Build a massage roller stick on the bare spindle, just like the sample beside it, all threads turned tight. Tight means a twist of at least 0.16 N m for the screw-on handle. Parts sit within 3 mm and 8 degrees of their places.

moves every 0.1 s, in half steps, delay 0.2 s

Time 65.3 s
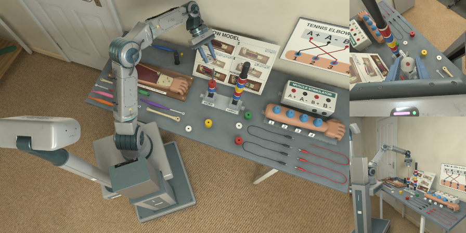C567 R518745423539571441417500444033e434687396

R508498488
R515496477
R518498471
R517500473
R515502481
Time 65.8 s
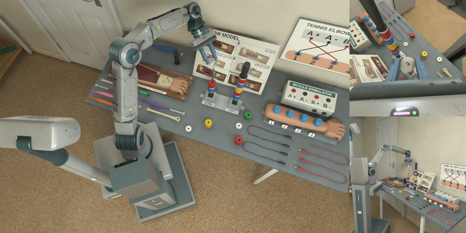C567 R520744420540571442417500444033e434686395

R509502487
R504504493
R502506497
R501508498
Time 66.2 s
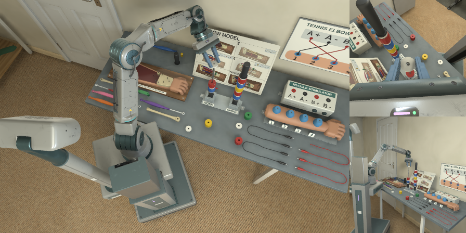C567 R523745417540571441417500444033e435685393

R500508500
R500510500e494504506
R500512500
hold
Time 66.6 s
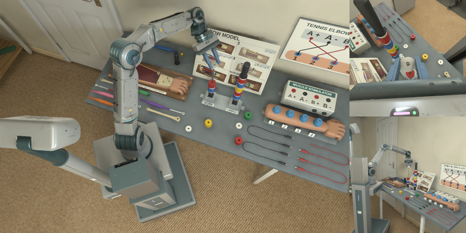C567 R523747416540571441417500444033e435685393

hold
R500500500
hold
R500500500502500501500
R501504498508500505500
R502508497515500510500
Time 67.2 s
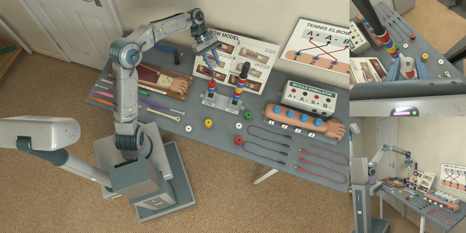C567 R523748416540571441417500444033e435686394

R502514497512500508500
R501522498
R499532502495500497500
R498542503488500492500
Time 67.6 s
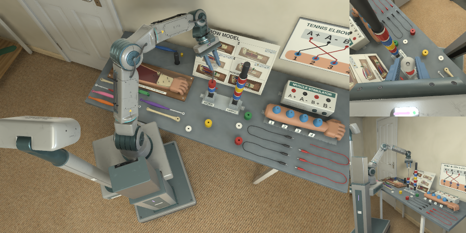C567 R523749416536577447417500444033e436684392

R498558503488500492500
R499570502493500496500
R500580500497500498500
R500584500
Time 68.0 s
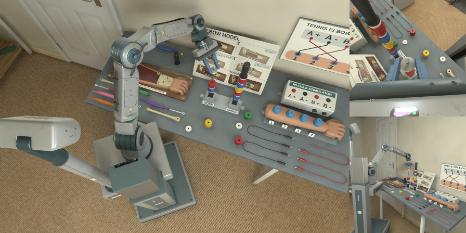C567 R523759416539572442417500444033e436688397

R499578502
R499564502
R500546500
R500534500
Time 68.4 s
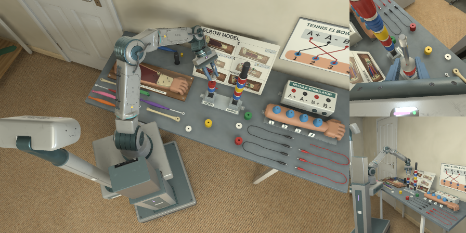C567 R523775416539571441417500444033e437694403

R500522500
R500512500
R500504500
hold
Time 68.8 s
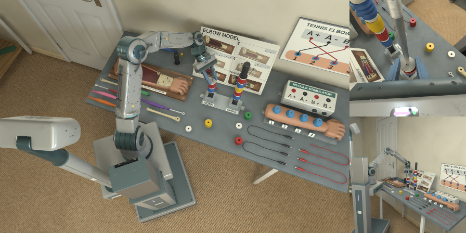C567 R523783416539571441417500444033e438697406

hold
R499502502500500500525
hold
hold
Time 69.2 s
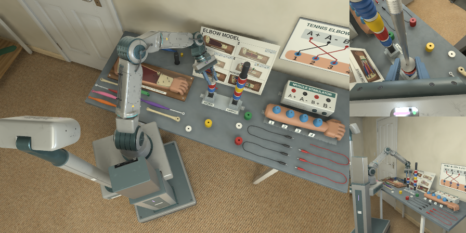C567 R523784416539571441417500444035e438697406

hold
R493498510
R479500532
R468502541
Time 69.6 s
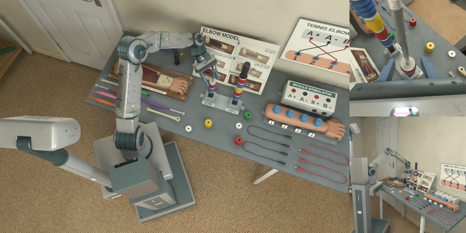C567 R523784417539571441417500444058e438698406

R468502534500498500500
R472506518500496500500
R468510505502494501500e472494499
R458522484502490501500
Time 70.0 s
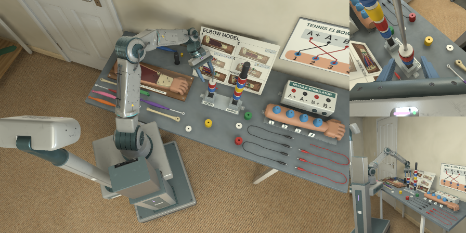C567 R517784424540571442418500443058e435699408

R445536457500484500500
R449546429498484499500
R468550410498486499500
R495548401498490499500
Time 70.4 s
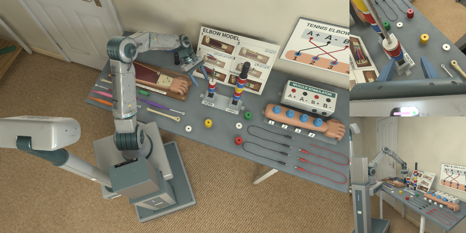C567 R507790418545571446423500436058e428696406

R513544399
R529544400
R541546403
R547546413
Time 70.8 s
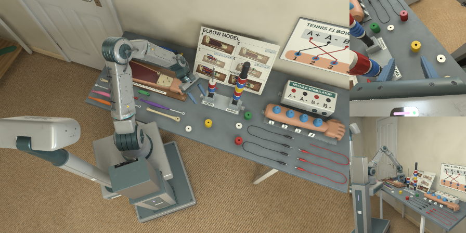C567 R507800398549570448427500432058e425692403

R543546423502500501500
R533540438
R520532458
R510520478
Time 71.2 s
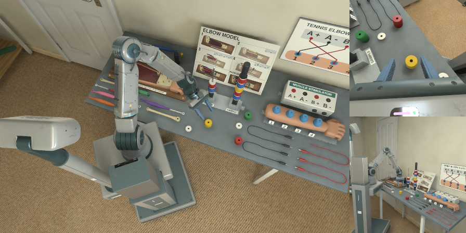C567 R516810380548571448426500432058e433698407

R503510492
R501504498
R500502500
hold
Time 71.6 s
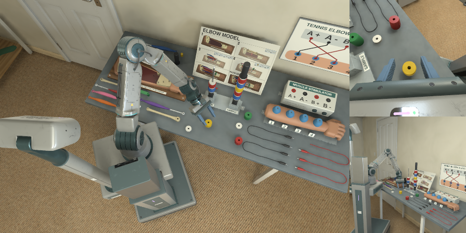C567 R518814375548571448427500432058e436702411

hold
R498516499
R500532500
R500542500
R500544500
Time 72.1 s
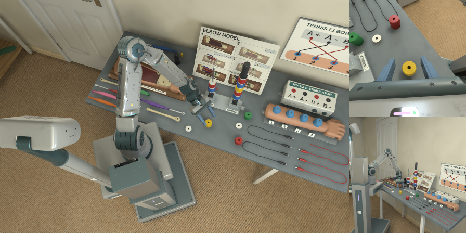C567 R518815375548571448427500432058e436703412

R500540500
R500534500
R500524500
R500516500
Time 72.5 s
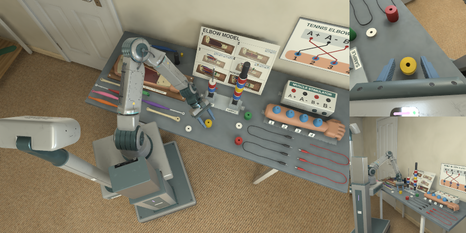C567 R518824375548571448427500432058e438711417

hold
hold
hold
hold
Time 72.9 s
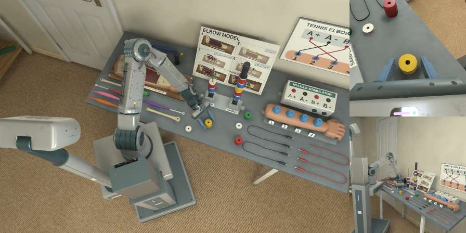C567 R518828375548571448427500432058e439715419

R500500500500500500460
R500500500500500500460
R500500500500500500460
hold
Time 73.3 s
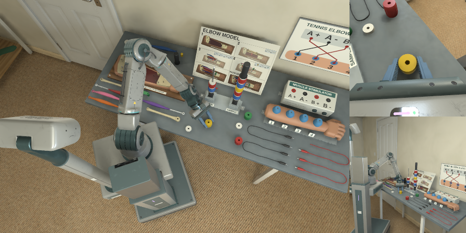C567 R518828375548571448427500432040e439715419

R500498500
R497484501
R494466506502502501500
R487446516
R478432526503504502500
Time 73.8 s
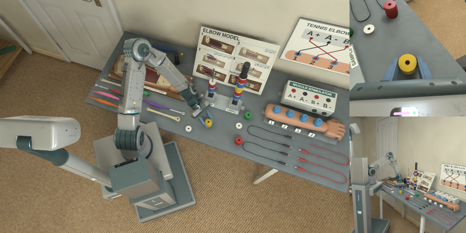C567 R518825376548571448427500432040e439714419

R469420540503506502500e469422442
R465416551502506504500
R466416559502506504500
R473418564502506504500
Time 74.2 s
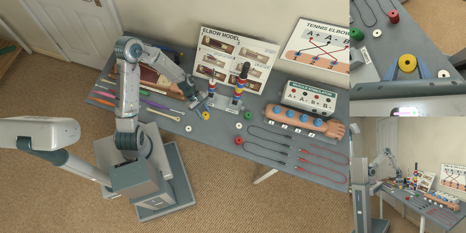C567 R513811382545573449424501435040e434699408

R480418563502508501500
R484418568500506500500
R482420572500504500500
R482422572498504499500
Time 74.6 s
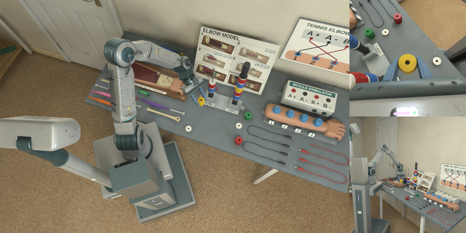C567 R507793396541575448421501438040e429687396

R483422570
R490420567498502499500
R503414562498502499500
R518410552497504498500
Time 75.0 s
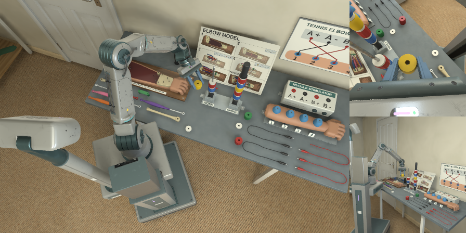C567 R504776411541574446420500440040e426684392

R536410540497504498500
R548412529497504498500
R551418521497504498500
R546428518497504498500
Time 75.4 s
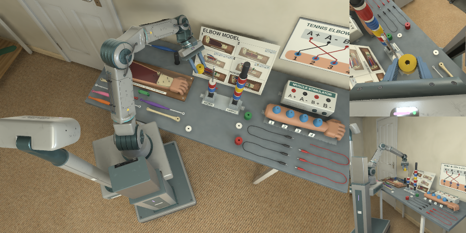C567 R508757421540573444419500442040e428684392

R532446513
R518466509
R506482506
R501492506
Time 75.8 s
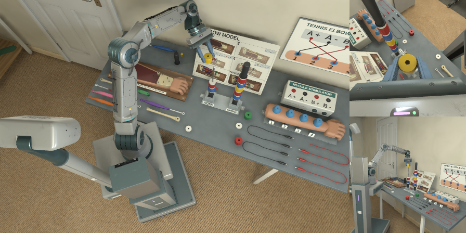C567 R516744424539571442417500444040e433686395

hold
hold
hold
R510498485
R521498468
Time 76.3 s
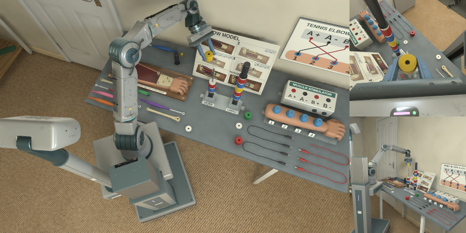C567 R517742425540571442417500444040e434687396

R527498462
R523500468
R517502478
R509504482
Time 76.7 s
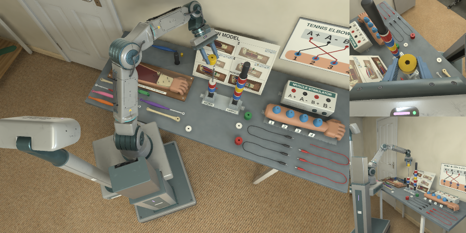C567 R521742420539571442417500444040e435685393

R507506490e495502504
R503506495e496504507
R500508500498500499500e500504504
R501508498e501502503
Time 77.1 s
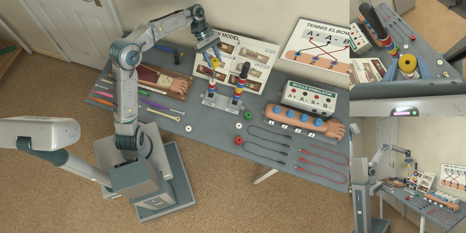C567 R523743416539571442417500444040e435685392

R501510498
R499512502
R499508502
hold
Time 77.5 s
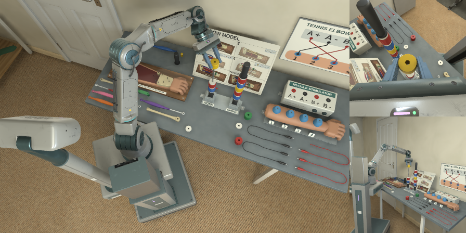C567 R523745416540571442417500444040e435685393

hold
R502502497505500503500
R502508497508500505500
R502514497
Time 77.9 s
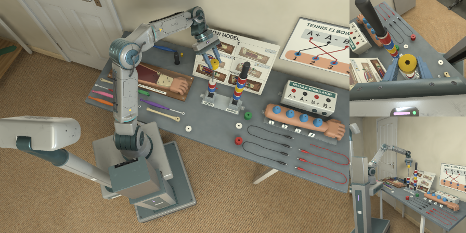C567 R523746416540571442417500444040e435686393

R500524500
R498538503497500498500
R498552503493500496500
R498574503
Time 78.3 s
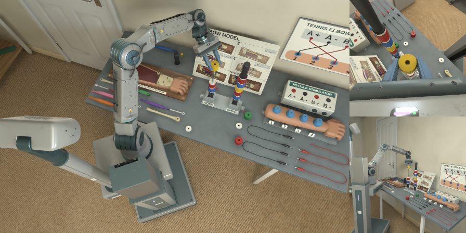C567 R524750416538574444417500444040e436685393

R499592502497500498500
R500592500
R500582500
R500564500
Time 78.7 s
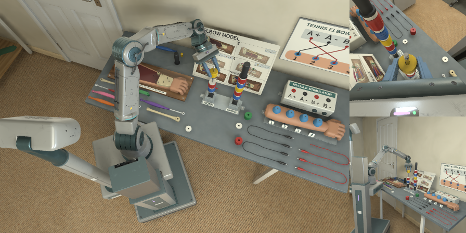C567 R523766416540571441417500444040e436690399

R500546500
R500526500
R500514500
R500506500
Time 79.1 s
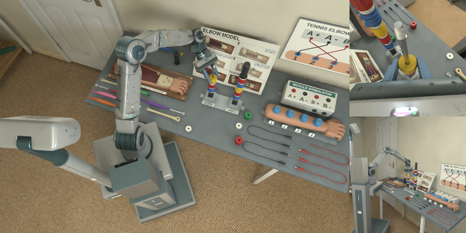C567 R523779416540571442417500444040e437695404

hold
hold
R500502500500500500512
hold
hold
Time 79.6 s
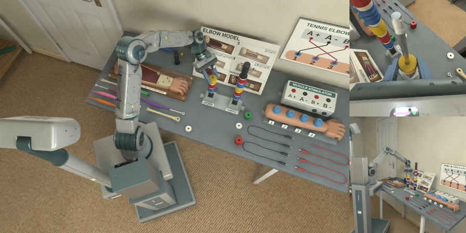C567 R523780416540571442417500444040e438696405

hold
R492498509
R479498529
R471500541
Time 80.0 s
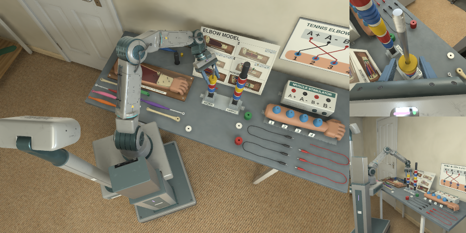C567 R523780416540571441417500444052e438696405

R472502536
R471506522
R468510508500502500500
R458520492
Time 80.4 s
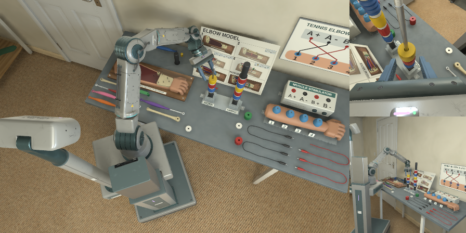C567 R518780423540571441417500444052e435697406

R446532472500504500500
R443542449e463484490
R449546431500504500500e465484487
R458548421500506500500
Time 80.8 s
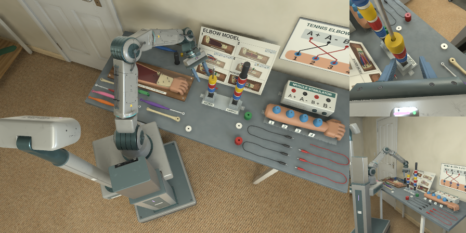C567 R510784422539571441416500445052e431696406

R468550413500510500500
R474550412502512501500
R474550412502516501500
R474550412502522501500
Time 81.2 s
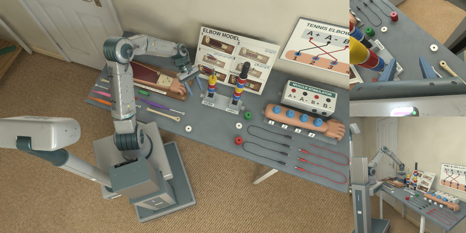C567 R501794405537570439414500449052e426693404

R472552410500526500500
R474548414500528500500
R475544422499526502500
R478540435499522502500
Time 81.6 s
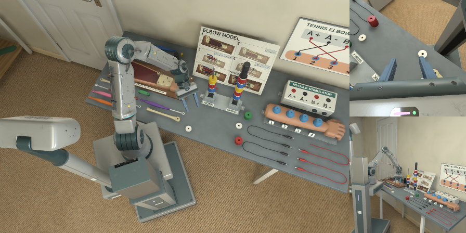C567 R495805387527571435408501462052e428694405

R481536452500516500500
R486528470500508500500
R492518483
R495508492
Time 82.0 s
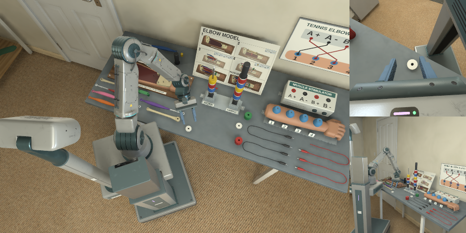C567 R490814372516571431403500477052e433698408

R498502496
R500500500
hold
R500500500500502500500
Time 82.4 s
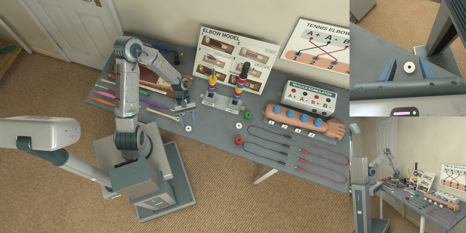C567 R489816370516571431402500478052e433699409

R500500500
hold
R500508500
R500524496
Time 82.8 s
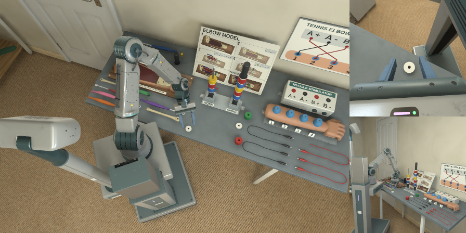C567 R489816370515571431402500479052e434700409

R499538494
R499544494
R499542497
R501538498
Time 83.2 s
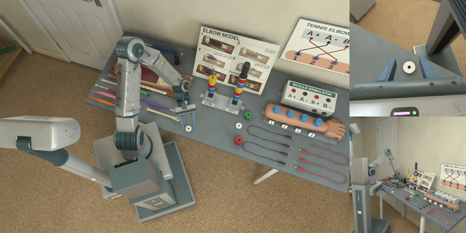C567 R489821369515571431402500479052e435703412

R500530500
R500518500
R500510500
hold
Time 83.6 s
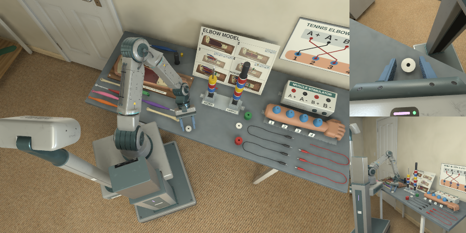C567 R489829369515571431402500479052e438710416

hold
R500502500500500500460
R500502500500500500460
R500502500501500498460
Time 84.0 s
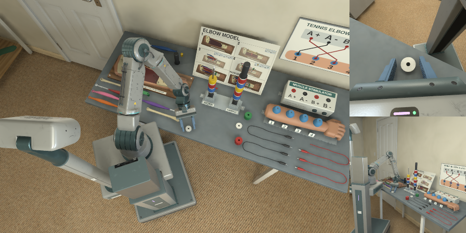C567 R489830369515571431402500479052e438711417

R500502500501498498490
R500494500500498500490
R501480503500500500490
R505460510
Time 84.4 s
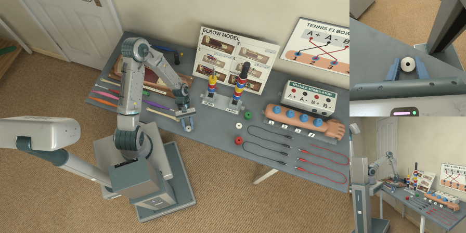C567 R489830369516571431402500478032e438711417

R508440524502498501500e479452470
R513426539502496501500e475446462
R517418554502496501500e475446458
R522418562500496500500
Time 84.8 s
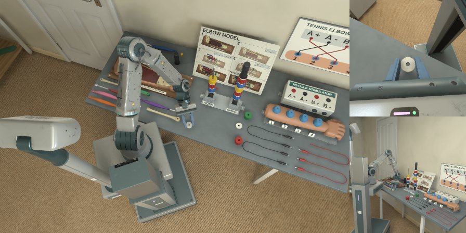C567 R490820373516572432403500478032e435704413

R524420566500494500500
R523420567500492500500
R523418567500490500500
R523418567498488499500
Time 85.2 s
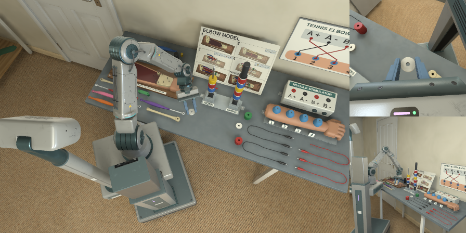C567 R495803386518572433404500474032e431694404

R523420567498488499500
R521420566498490499500
R521418566500490500500
R522418565500490500500
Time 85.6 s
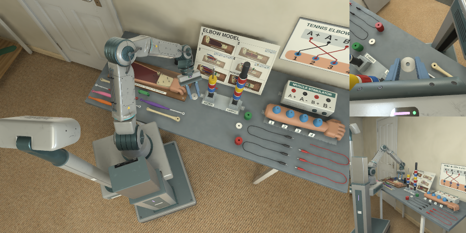C567 R499786400524572435406500466032e429689399

R525416561502488501500
R533414555500486500500
R543414547498484499500
R549418539498482499500
